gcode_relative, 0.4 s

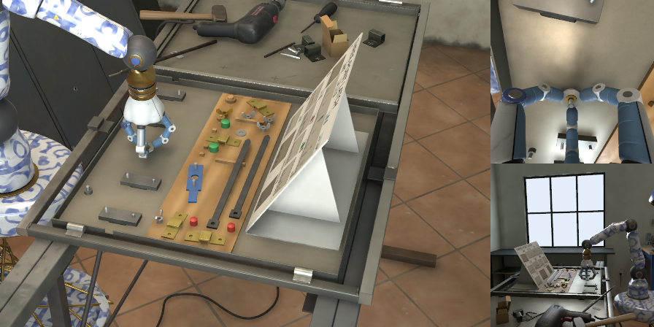R 418 45 911, 0 0 -100, 94 -35 0, 27, tips 0 -23 132, 18 10 132, -18 10 132. Base. Camera 1014 -1362 2024, -20 77 -61, 97 26 1

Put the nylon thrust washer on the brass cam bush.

G91 G1 X-0.7 Y-0.1 Z-4.3 A0.0 B0.0 C0.0 S28.9
M100 (thumb) 0.0 -3.6 1.1
M100 (index) 4.5 2.8 2.1
M100 (middle) -4.8 2.7 2.2
